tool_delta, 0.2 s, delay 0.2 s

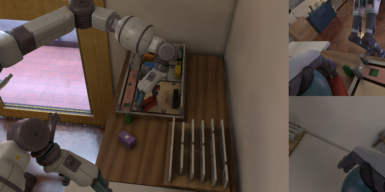R -165 792 428, 0 100 -1, 93 0 -37, 119, tips 21 -14 152, 30 130 154, 6 130 155. L 14 963 958, 1 100 -3, 68 1 73, 79, tips 22 -8 154, 30 -108 155, 5 -108 155. Base. Camera 1042, 0 70 72, 100 0 0

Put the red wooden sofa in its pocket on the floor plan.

R500500500 L515521501499499462485t499478499i500513500m500509499 B500500500
